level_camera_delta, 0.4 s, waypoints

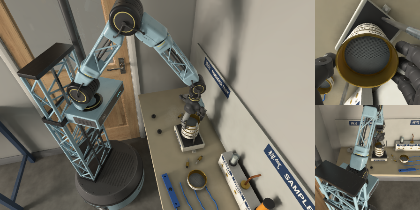R 187 908 762, 1 100 -1, 72 0 69, 106, tips 0 -66 176, 30 57 178, 0 63 178, -30 55 178. Base. Camera 1093, -1 71 70, 100 2 0

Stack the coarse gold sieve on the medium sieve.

R500500500500500500515t500493500i500514500m500508500r500516500 B500500500
